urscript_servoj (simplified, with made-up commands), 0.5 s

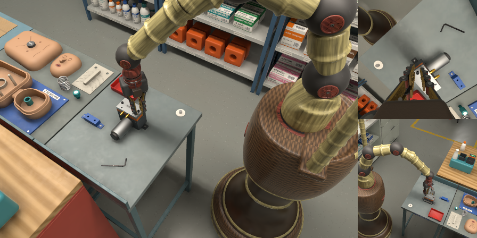R joints -13 19 44 75 0 42 -121, 620 140 116, 0 0 -100, 72 70 0, 16. Torso joints 290. Base. Camera 198 716 1017, 23 -54 -81, -92 -39 -1
servoj([-0.2301, 0.3321, 0.7741, 1.3016, 0.0064, 0.7252, -2.1186])
rq_move(224)
set_torso([0.290])
set_base([0.000, 0.000, 0.0000])

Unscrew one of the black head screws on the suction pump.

servoj([-0.2312, 0.3517, 0.7570, 1.2937, -0.0006, 0.7304, -0.9506])
set_base([0.000, 0.000, -0.0002])
